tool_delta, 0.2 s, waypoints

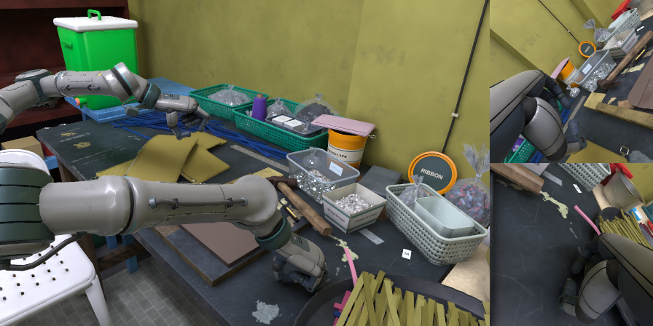R 115 516 502, -4 100 -1, 100 4 1, 0, tips 17 33 102, 19 61 102, 7 33 80, -8 29 72, -17 30 63. L -119 356 857, 35 93 13, -92 37 -13, 6, tips 17 -30 104, 18 -65 105, 6 -36 87, -9 -32 79, -18 -32 70. Camera 511, 1 45 89, 100 -2 0

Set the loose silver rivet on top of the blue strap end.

R500500503500500500501t500499502i499503503m500503505r499502505l499502507 L500500500500500500501t500500500i500499499m500501500r500500500l500500500
